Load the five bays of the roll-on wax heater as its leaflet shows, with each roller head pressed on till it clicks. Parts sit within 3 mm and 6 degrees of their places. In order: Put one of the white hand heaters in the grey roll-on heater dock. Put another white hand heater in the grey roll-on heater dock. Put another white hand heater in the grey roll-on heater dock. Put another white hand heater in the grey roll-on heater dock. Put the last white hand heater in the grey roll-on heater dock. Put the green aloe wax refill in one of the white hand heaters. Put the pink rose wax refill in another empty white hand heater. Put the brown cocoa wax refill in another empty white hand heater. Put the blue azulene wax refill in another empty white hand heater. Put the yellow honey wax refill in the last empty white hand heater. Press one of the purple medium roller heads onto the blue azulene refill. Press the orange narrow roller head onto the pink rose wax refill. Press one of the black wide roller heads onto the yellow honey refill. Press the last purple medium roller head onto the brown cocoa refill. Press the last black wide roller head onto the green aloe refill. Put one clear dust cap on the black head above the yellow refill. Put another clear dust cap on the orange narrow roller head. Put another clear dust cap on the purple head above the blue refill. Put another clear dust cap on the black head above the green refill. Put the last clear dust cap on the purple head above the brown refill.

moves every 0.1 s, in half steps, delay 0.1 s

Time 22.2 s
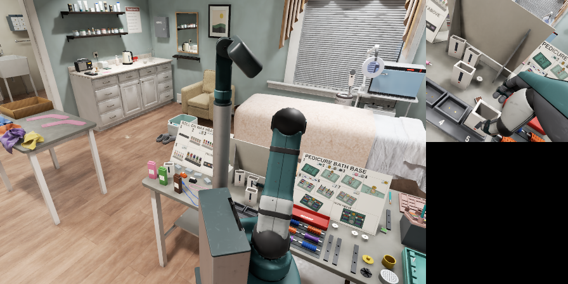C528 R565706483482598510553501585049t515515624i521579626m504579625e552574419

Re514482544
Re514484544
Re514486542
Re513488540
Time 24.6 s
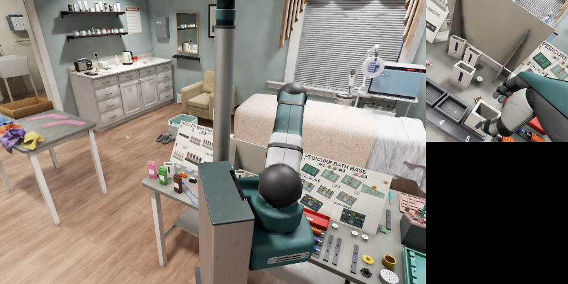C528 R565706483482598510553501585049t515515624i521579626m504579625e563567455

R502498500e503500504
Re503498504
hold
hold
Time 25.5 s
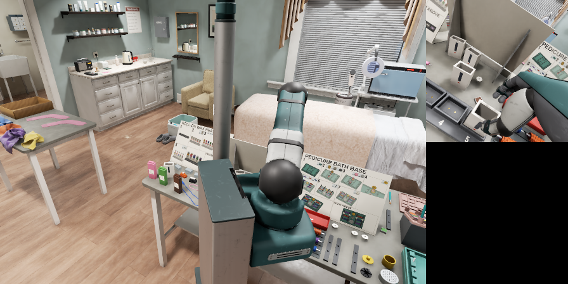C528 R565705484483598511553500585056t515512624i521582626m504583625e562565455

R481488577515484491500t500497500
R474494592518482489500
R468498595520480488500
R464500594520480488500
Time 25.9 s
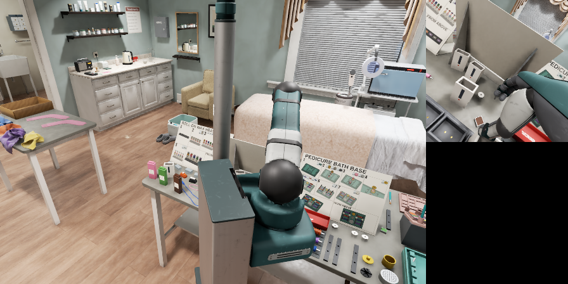C528 R561703500488597519542487590064t515507624i521587626m504586625e556569458

R462498594520482488500
R458498593521482490500
R454500592521482490500
R453502590521484490500
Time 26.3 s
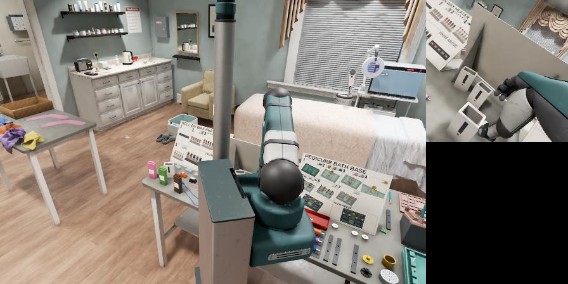C528 R553703520492595532528472592064t515507624i521587626m504586625e550576462

R453504590521484490500
R453508590517486493500
R457512591515488495500
R463518590511490496500
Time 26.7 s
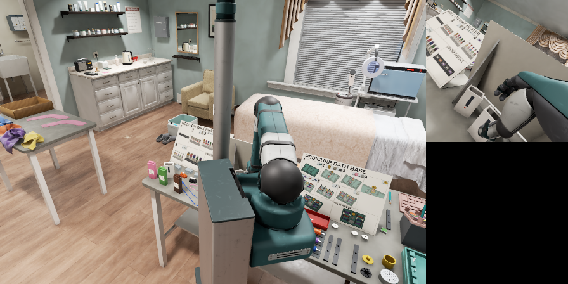C528 R543704539493590542516459590064t515507624i521587626m504586625e544586465

R473520584508494497500
R481518564504496499500
R491512540
R497506519502500500500
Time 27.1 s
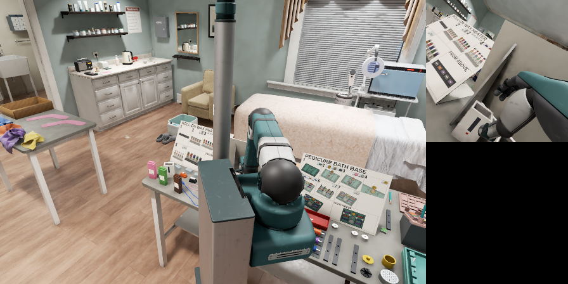C528 R538708555493589546512455589064t515507624i521587626m504586625e541596466

hold
hold
hold
R501508504t500501500
R502520510t500506500i500497500m500498500
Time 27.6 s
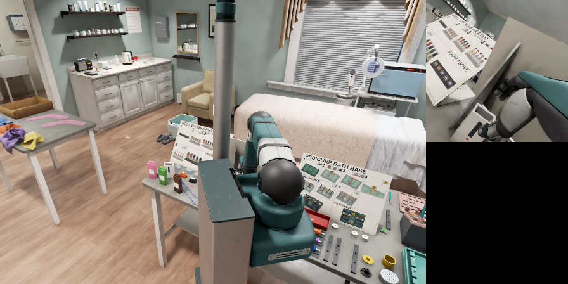C528 R537708557493588547511454588064t515507624i521587626m504586625e541598466

R503532516t500503500
R504540520500502502500t500506500i500497500
R503544518t500501500i500498500m500498500
R503542516t500505500i500497500
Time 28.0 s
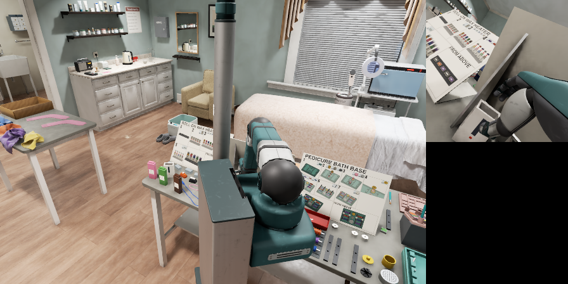C528 R538715560492588546512455588057t515512624i521584626m504584625e541608466

R502536510i500496500m500496500
R501528504t500511500i500488500m500488500
R500514500t500511500i500488500m500488500
Rt500505500i500496500m500493500
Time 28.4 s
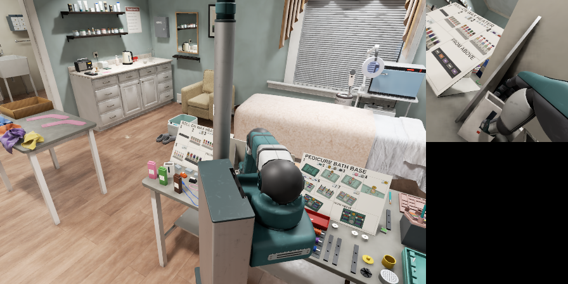C528 R538722562492588546512455588041t515519625i521575626m504576625e541615465

Rt500505499i500496499m500501500
Rt501512497i499492498m500500499
R500500500t501517496i499489498m500497499
hold
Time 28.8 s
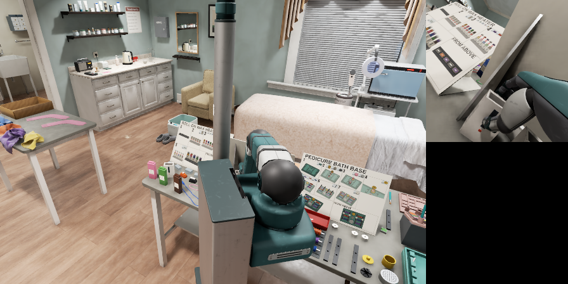C528 R538723562492588546512455588036t515522624i521573625m504574625e541615465

R500496498t501517496i500487497m501494499
R499488492i500486497
R497476482t502518496m500494499
R493462459500500500500
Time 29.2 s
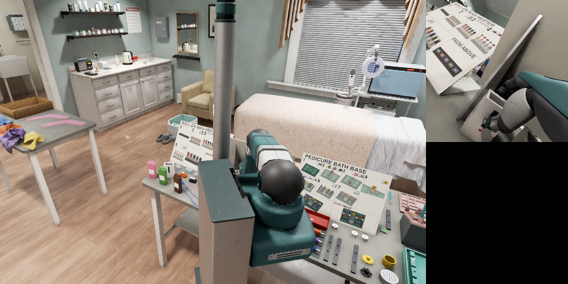C528 R538721561492588547512454588034t515522624i521572625m504572625e541612465

R489448437500498500500
R484442424
R483440420498498500500
R485440417498498500500
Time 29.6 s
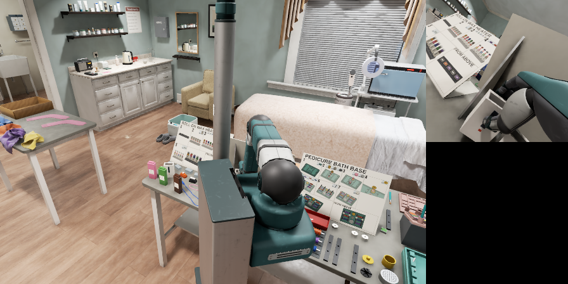C528 R536711548492588547511454588034t515522624i521571625m504572625e540593466

R485438417498498500500
R485438417498498500500
R485436426498496500500
R479438461
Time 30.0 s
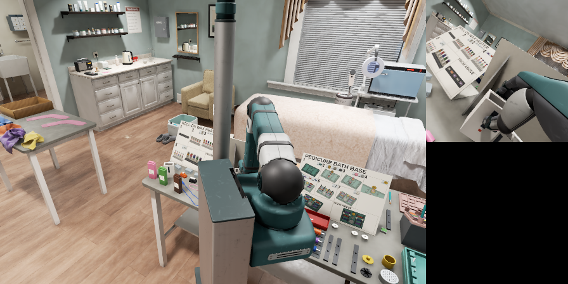C528 R533698531491588546510455589034t515522624i521571625m504572625e539576463

R473444499498494500500
R478466522
R487486527
R493498519
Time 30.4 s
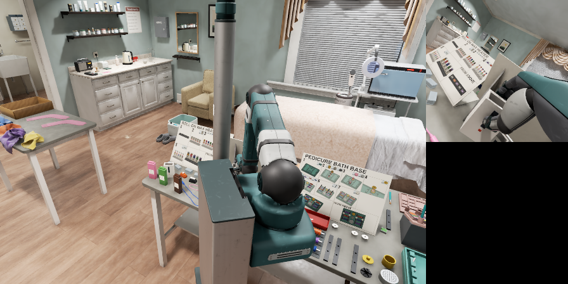C528 R529689531490589545508456589034t515522624i521571625m504572625e537570460

R497498509
hold
hold
B499500499
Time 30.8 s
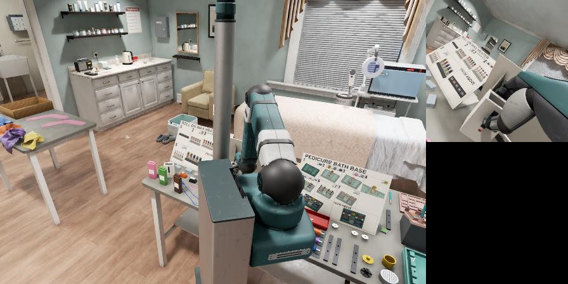C528 R528689532489589545507456590034t515522624i521571625m504572625e537570460

B494500494
B485500484
Rt503519495i499489497 B473501471
R498498498 B463501458
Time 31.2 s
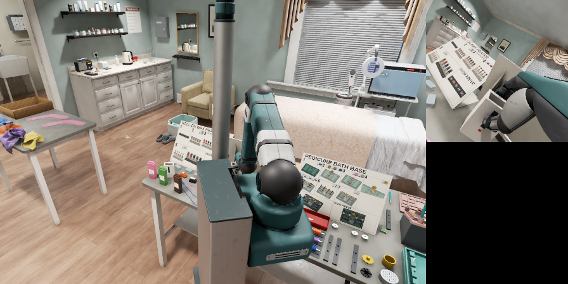C528 R529689532490589545510456589034t515522624i521571625m504572625e534570459

R500498498 B453502449
B445503441
B438504434
R500500498 B433505430
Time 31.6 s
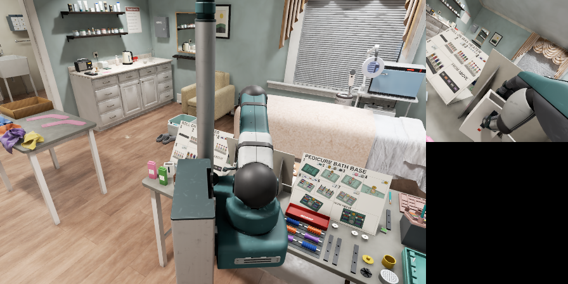C528 R532689527497589546523456587034t516522624i521571625m504571625e526570454

B431505428
R502500500 B430505427
B431505429
B434505432
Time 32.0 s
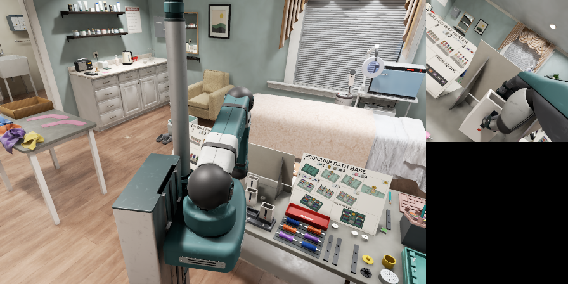C528 R534689520507589545541456580034t516522624i521571625m504571625e513570450

B439504438
B447503447
R502500500 B455503455
B464502464
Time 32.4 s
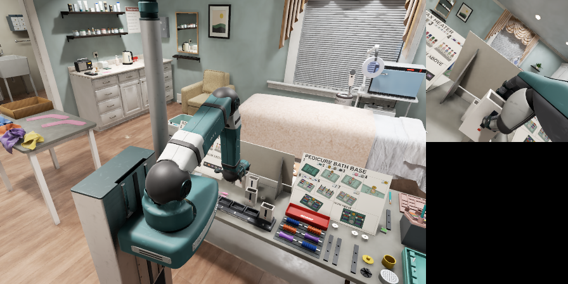C528 R535689514515589543554456572034t516522624i521571625m504571625e502570448

R500500500 B475501476
B486501488
R500498500
hold
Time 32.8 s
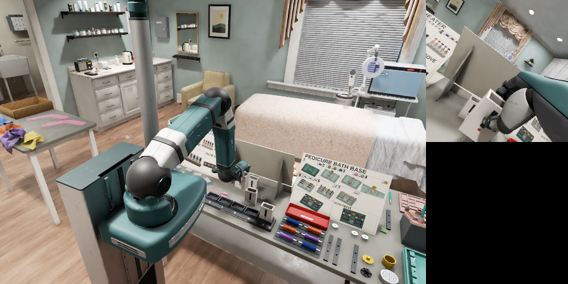C528 R534689512518589542559456568034t516522624i521571625m504571625e498570449

hold
Rt501519495i500489498
hold
hold
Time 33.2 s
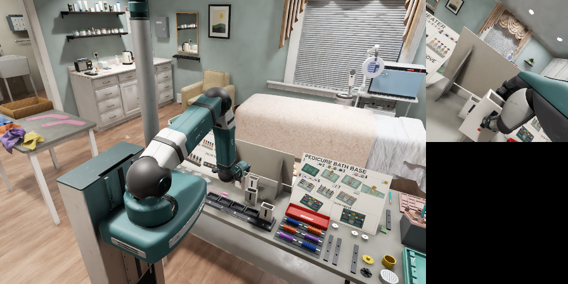C528 R534689512517589542558456568034t516522624i521572625m504571625e498570449

hold
R488510502498498500500 B500500500
R474522505496496501500
R454542506494492501500
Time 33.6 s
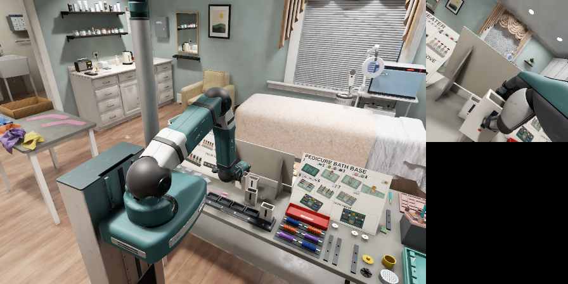C528 R533690512517589542558457569034t516522624i521572625m504572625e498571450

R437558509492488501500
R426568507492486501500
R426568507492486503500
R446560504494490503500
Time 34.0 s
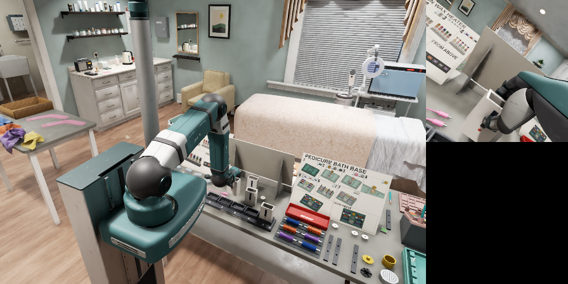C528 R520703513512592538552461576034t515522624i521572625m504572625e493580456

R468550502496494501500
R486542501498496500500
R494536501
R498532500
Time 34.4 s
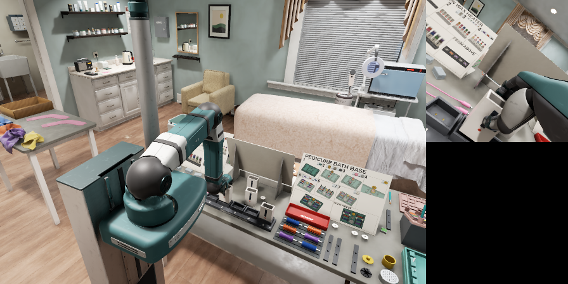C528 R514713514510593536549464579034t515522624i521572625m504572625e492589458

R500526498
R500514498
R500504498
hold
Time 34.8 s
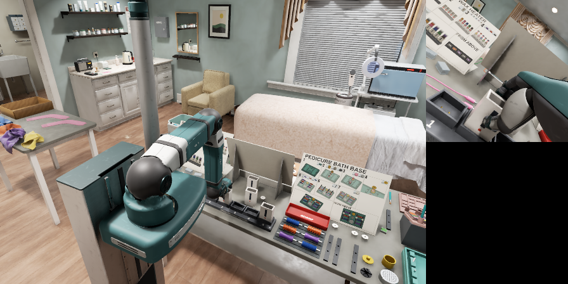C528 R514718514510593537549464579034t515522624i521572625m504572625e492592458

hold
Rt501514497i500491499m500496499
Rt500505499i500497499m500499499
Rt500499500i500501500m500501500
R500500500t500497500i500503500m500503500
Rt500495500i500505500m500505500
Rt500490500i500510500m500510500
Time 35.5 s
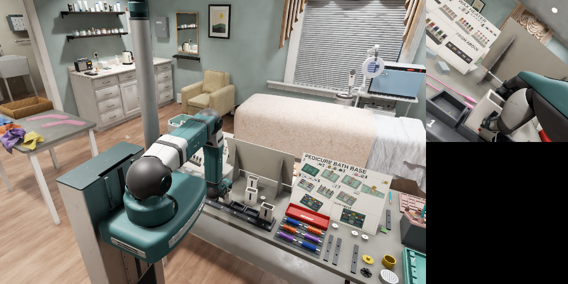C528 R514718514510593536549464579039t515520624i521574625m504574625e492592458

Ri500507500m500507500
Rt500495500
Rt500499500
hold
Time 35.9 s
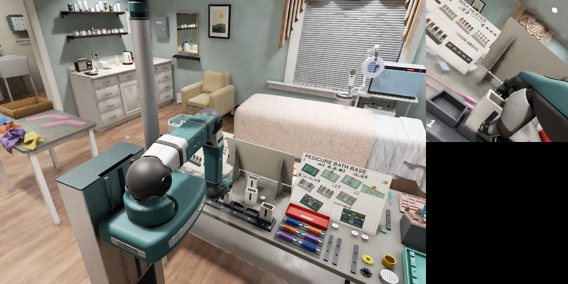C528 R514718514510593536549464579055t515511624i521582625m504582625e492592458

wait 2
R500482500
R500462500t500499500i500502500m501502500
R504432501
R513416504496500499500
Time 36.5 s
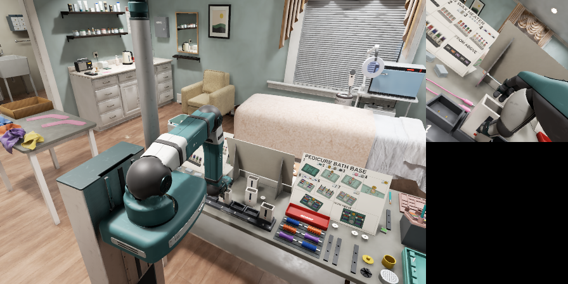C528 R514710514510593536549464579057t515511624i521583625m504583625e492585457

R545438514481498497500
R579480522469498495500
R602506526462496495500
R608516523461494497500
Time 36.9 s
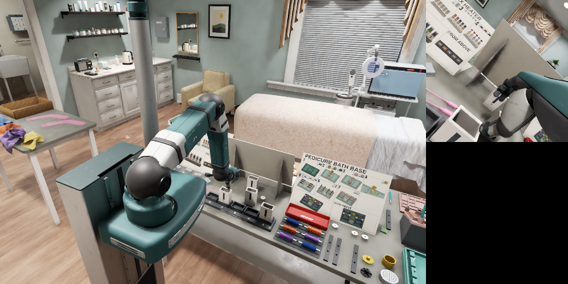C528 R528704517512597519547477585058t515511624i521583625m505583625e495577453

R607522517463494499500
R600526512467494500500
R574530505476494500500
R543528502486496501500
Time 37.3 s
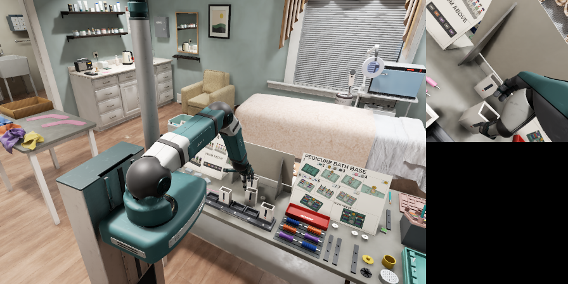C528 R547709520512599497543498590058t515511624i521583625m505584625e502586451

R518518499
hold
hold
hold
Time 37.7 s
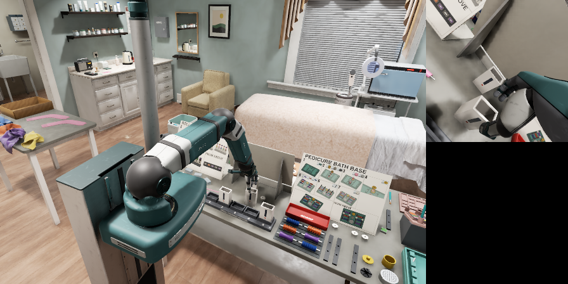C528 R550712520512599494542500591058t515511624i521583625m505584625e503589451

R500510500t500504500i500496500m500496500
R498520500t500505500i500497500m500499500
R498532500t500503500i500497500m500497500
R500536502t500505500i500497500
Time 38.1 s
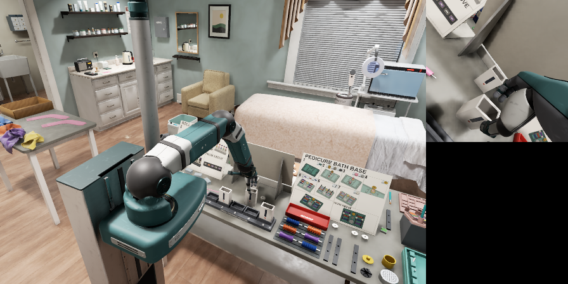C528 R549715520512599494542500591052t515514624i521580625m505581625e504593452

R500536500i500495500m500496500
R500528500500498500500t500511500i500488500m500488500
R498516500t500511500i500488500
Rt500509500i500495500m500489500
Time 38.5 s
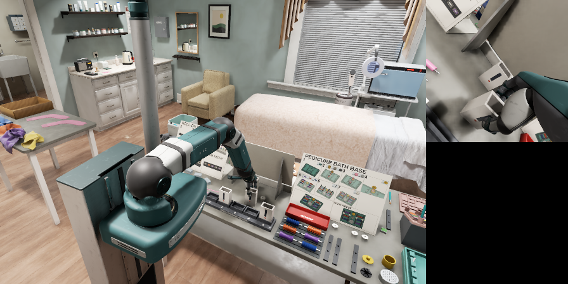C528 R549721520513599494541500591033t515523625i521571626m505571625e504598452

Rt500500499i500498500m499500500
R500500498500500500500t501507498i499494498m500499499
Rt502515496i499489497m500497498
Rt502519495i499488497m500494498
R500496500
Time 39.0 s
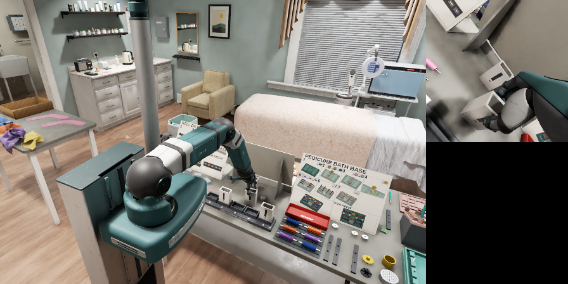C528 R549722520513599494541500591031t515523624i521569625m504570625e504598452

R500484500i500487497
R500468498t501517496
R499446484500502500500
R500430465500504500500
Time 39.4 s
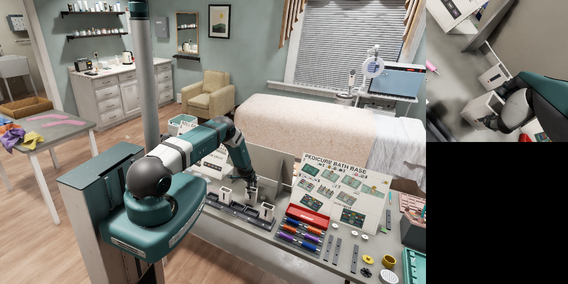C528 R549717520513599494541500591031t515524624i521569625m504570625e504592451

R499436437500508500500
R495454416500510502500
R491472404498512502500
R492484408498510502500
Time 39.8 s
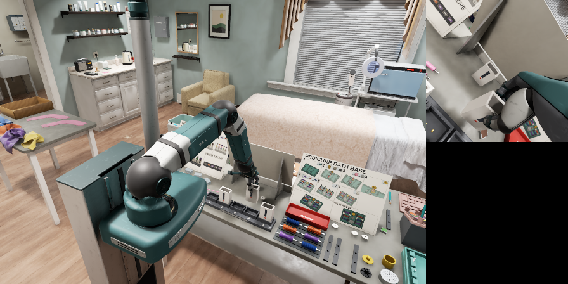C528 R549706506512599494547499588031t515524624i521569625m504570625e505576446

R494502432498508500500
R497514460
R499514484
hold
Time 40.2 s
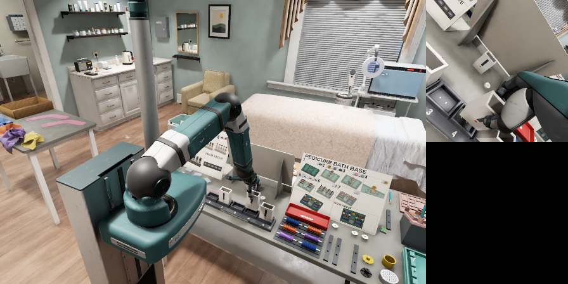C528 R547707494511599493551500586031t515524624i521569625m504570625e507573444

hold
hold
R499508496502502500500
R497518496502504502500
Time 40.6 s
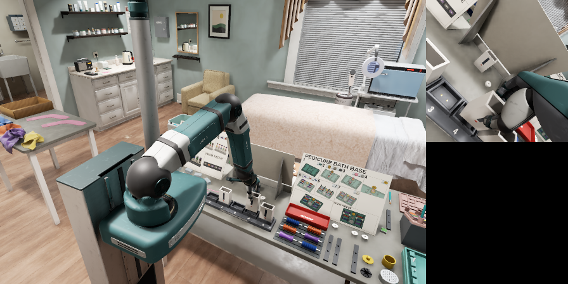C528 R548707494511599493551500586031t515524624i521569625m504570625e507574444

R497530496
R500532498
R500534498
R500530498
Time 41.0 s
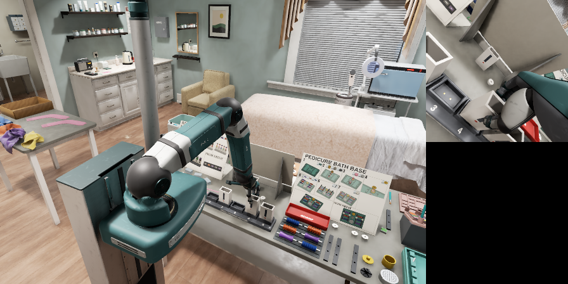C528 R547713493510599494552500585031t515524624i521569625m504570625e508580445

R498518498
hold
hold
hold
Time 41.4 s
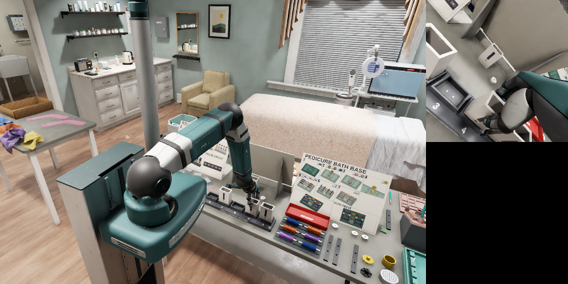C528 R547716493510599494552500585031t515524624i521569625m504570625e509582445

R500500498500500500500t501513497i499491498m500496499
Rt500504499i500497499m500499499
Rt500499500i500501500m500501500
Rt500497500i500503500m500503500
R500500500t500495500i500505500m500505500
Rt500492500i500509500m500509500
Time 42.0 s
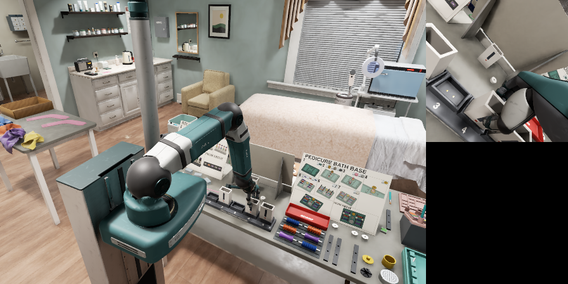C528 R547716493511599494552500585036t515521624i521572625m504573625e509582445

Rt500494500i500506500m500506500
Rm500503500
hold
hold
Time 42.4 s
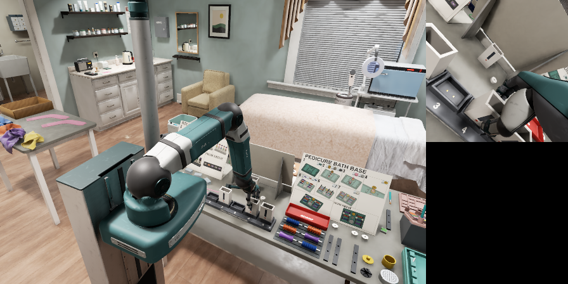C528 R547716493510599494552500585049t515515624i521579625m504579625e509582445

hold
R500484500
R500466502502500500500t500494500i500505500m500505500
R501446518504500497500
R503440540508500497500
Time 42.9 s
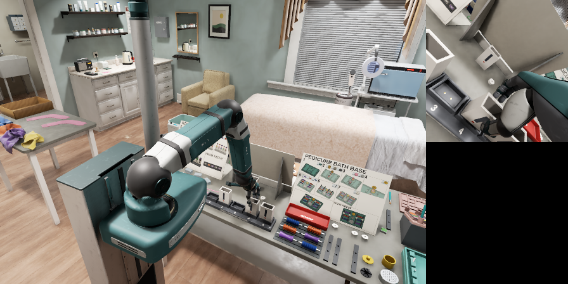C528 R547710495511599495552498585057t515511624i521583626m504583625e508577445

R507458570513498496500
R507482594517498495500
R505496607519498494500
R503500609521498494500
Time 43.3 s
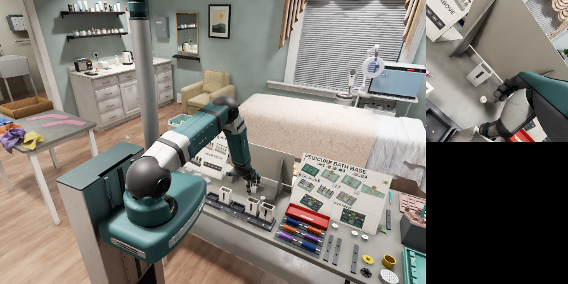C528 R549705513514599506551487585060t515509624i521584625m504584625e504579448

R505504607519498494500
R511510608518498497500
R521518604514498498500
R525524595510498498500
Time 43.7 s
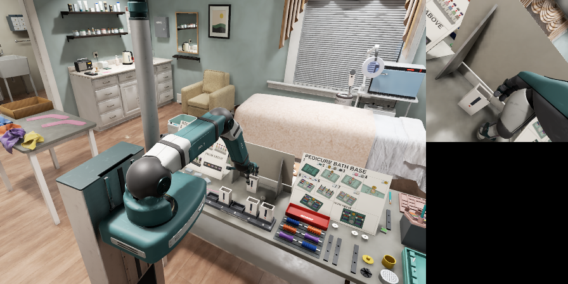C528 R551707535516597518549477584060t515509624i521584625m504584625e501594453

R525520569
R520514543
R512506520504500497500
hold
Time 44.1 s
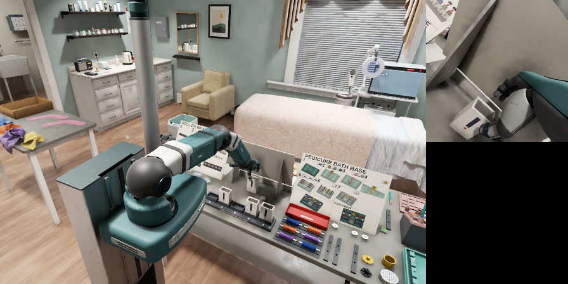C528 R555710546516597520549475584060t515509624i521584625m504584625e500608454

hold
hold
R501512504t500504500i500499500m500499500
R501526508t501509500i500496500m500498500
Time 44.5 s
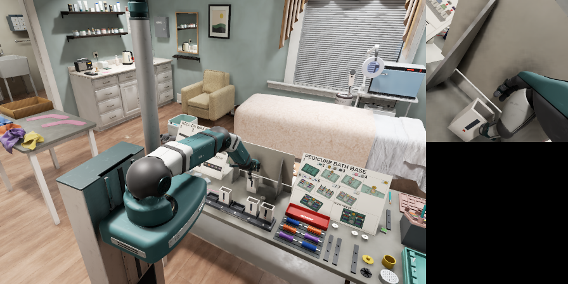C528 R555710546517596521548474583059t515510624i521584625m504584625e500609454

R501542508500500502500t500504500i500498500m500499500
R502546510t500508500i500495500m500497500
R501542506t500509500i500490500m500490500
R498532502t500510500i500488500m500488500
